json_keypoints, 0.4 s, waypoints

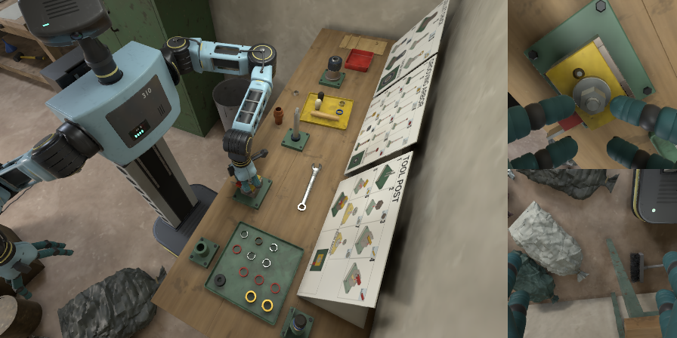R 123 -482 1017, 0 0 -100, 0 100 0, 112, tips 19 -66 131, 19 66 131, -19 66 131, -19 -66 131. L 417 60 936, -1 0 -100, 89 -46 -1, 23, tips 19 19 109, 19 -19 109, -19 -19 109, -19 19 109. Base. Camera 763 -299 1741, -36 43 -83, 84 54 -9
{"right": {"points": [123.4, -482.3, 1136.9, 123.2, -548.0, 1016.8, 123.1, -416.3, 1017.0], "thumb": [18.6, -66.0, 131.1], "index": [18.6, 65.9, 131.1], "middle": [-18.6, 65.9, 131.1], "ring": [-18.6, -65.9, 131.1]}, "left": {"points": [417.5, 59.4, 1055.5, 435.7, 50.0, 935.4, 397.7, 69.4, 935.7], "thumb": [18.5, 19.4, 108.9], "index": [18.6, -19.5, 109.1], "middle": [-18.6, -18.8, 108.9], "ring": [-18.6, 18.9, 108.9]}, "base": [0.0, 0.0, 0.000]}

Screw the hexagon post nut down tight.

{"right": {"points": [123.1, -482.4, 1136.9, 123.0, -548.1, 1016.8, 123.0, -416.4, 1016.9], "thumb": [18.6, -65.8, 131.2], "index": [18.6, 65.7, 131.2], "middle": [-18.6, 65.7, 131.2], "ring": [-18.6, -65.7, 131.2]}, "left": {"points": [437.0, 61.5, 1055.2, 453.6, 74.6, 935.2, 419.3, 48.8, 935.3], "thumb": [18.5, 19.6, 109.3], "index": [18.6, -19.9, 109.6], "middle": [-18.6, -18.1, 108.5], "ring": [-18.6, 18.0, 108.1]}, "base": [0.7, 0.4, 0.000]}
